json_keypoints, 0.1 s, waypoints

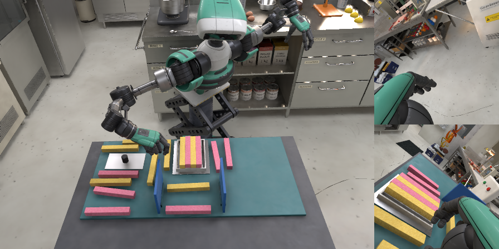R 319 -557 107, 15 13 -98, 69 70 20, 38, tips 15 21 125, 24 73 125, 6 75 125, -10 40 66, -22 39 60. L 337 312 250, 0 0 -100, -100 0 0, 96, tips 15 12 123, 21 -106 124, 4 -106 125, -13 -107 122, -28 -104 102. Base. Camera 1005 -956 933, -58 47 -66, 66 75 -5
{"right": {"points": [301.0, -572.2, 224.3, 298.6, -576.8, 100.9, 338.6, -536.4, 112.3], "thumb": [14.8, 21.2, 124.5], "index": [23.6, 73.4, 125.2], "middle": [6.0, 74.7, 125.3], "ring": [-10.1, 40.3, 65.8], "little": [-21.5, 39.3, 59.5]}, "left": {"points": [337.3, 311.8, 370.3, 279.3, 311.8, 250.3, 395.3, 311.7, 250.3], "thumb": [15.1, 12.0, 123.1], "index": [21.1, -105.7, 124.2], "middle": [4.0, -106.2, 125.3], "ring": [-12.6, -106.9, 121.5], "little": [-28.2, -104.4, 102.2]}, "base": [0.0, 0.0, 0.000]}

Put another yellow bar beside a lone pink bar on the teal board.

{"right": {"points": [291.0, -599.0, 204.9, 285.9, -606.6, 81.6, 326.5, -564.8, 91.6], "thumb": [14.8, 20.1, 124.5], "index": [23.6, 72.4, 125.2], "middle": [6.0, 73.7, 125.3], "little": [-20.8, 39.4, 59.1]}, "left": {"points": [338.1, 311.5, 369.5, 280.1, 311.5, 249.6, 396.1, 311.5, 249.5]}, "base": [-0.2, 0.1, 0.000]}
